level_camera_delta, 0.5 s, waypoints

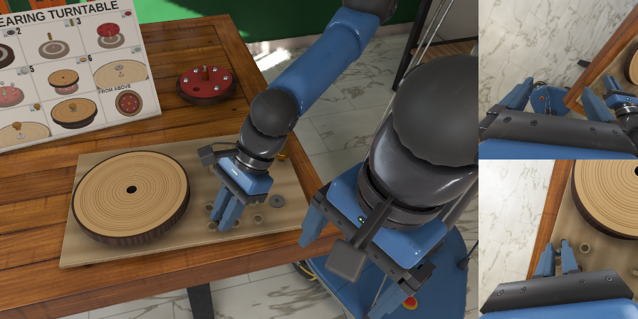R -36 546 397, -39 88 -28, -59 -1 81, 17. L 114 373 203, -13 99 2, -62 -10 78, 94. Base. Camera 584, -1 70 71, 100 1 0

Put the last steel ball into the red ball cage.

R501481501500500500496 L500500500 B500500500
